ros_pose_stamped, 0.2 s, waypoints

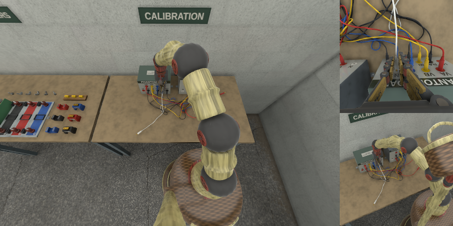R 684 182 122, 1 0 -100, 10 100 0, 11. Base. Camera 43 188 925, 46 -5 -88, -10 -100 0
pose: {position: {x: 0.6844, y: 0.1818, z: 0.1220}, orientation: {x: 0.049, y: 0.999, z: 0.000, w: 0.003}}
gripper: {position: 0.0107}
base: {forward: 0.0000, left: 0.0000, turn_left: 0.000}

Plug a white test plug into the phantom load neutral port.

pose: {position: {x: 0.6904, y: 0.1813, z: 0.1231}, orientation: {x: 0.048, y: 0.999, z: 0.000, w: 0.007}}
gripper: {position: 0.0004}
base: {forward: 0.0001, left: 0.0000, turn_left: 0.000}
